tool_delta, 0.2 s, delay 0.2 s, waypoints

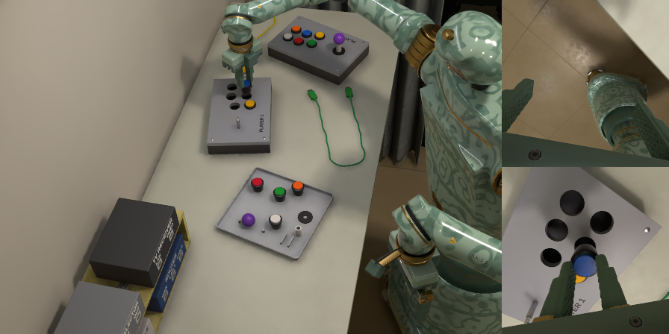R -122 1314 1483, 0 100 -1, 72 1 69, 24. L 206 1158 690, 0 100 0, -26 0 97, 110. Base. Camera 1426, -6 75 66, 100 8 0

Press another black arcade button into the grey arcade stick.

R502500508500500500490 L500499500 B500500500
